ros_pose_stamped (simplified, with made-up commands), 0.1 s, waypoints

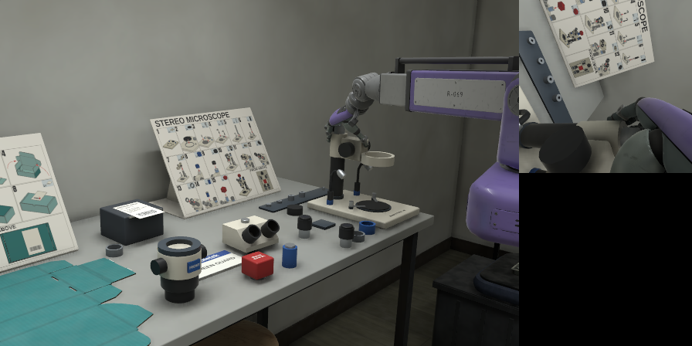R 630 -420 207, -7 -56 -83, 99 -11 -1, 93, tips 16 -16 119, 22 106 118, 5 108 121, -11 108 118, -28 100 99. Base. Camera -48 1162 530, 51 -82 -24, -85 -53 3
pose: {position: {x: 0.6301, y: -0.4200, z: 0.2071}, orientation: {x: 0.711, y: 0.639, z: -0.221, w: 0.194}}
gripper: {position: 0.0931}
thumb: {thumb_x: 0.0163, thumb_y: -0.0163, thumb_z: 0.1195}
index: {index_x: 0.0217, index_y: 0.1058, index_z: 0.1179}
middle: {middle_x: 0.0045, middle_y: 0.1083, middle_z: 0.1213}
ring: {ring_x: -0.0107, ring_y: 0.1082, ring_z: 0.1181}
little: {little_x: -0.0282, little_y: 0.0999, little_z: 0.0990}
base: {forward: 0.0000, left: 0.0000, turn_left: 0.000}

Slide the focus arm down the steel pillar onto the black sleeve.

pose: {position: {x: 0.6278, y: -0.4189, z: 0.2022}, orientation: {x: 0.712, y: 0.638, z: -0.221, w: 0.194}}
thumb: {thumb_x: 0.0164, thumb_y: -0.0178, thumb_z: 0.1189}
index: {index_x: 0.0219, index_y: 0.1069, index_z: 0.1167}
middle: {middle_x: 0.0046, middle_y: 0.1101, middle_z: 0.1201}
ring: {ring_x: -0.0107, ring_y: 0.1105, ring_z: 0.1171}
base: {forward: 0.0005, left: 0.0002, turn_left: 0.000}
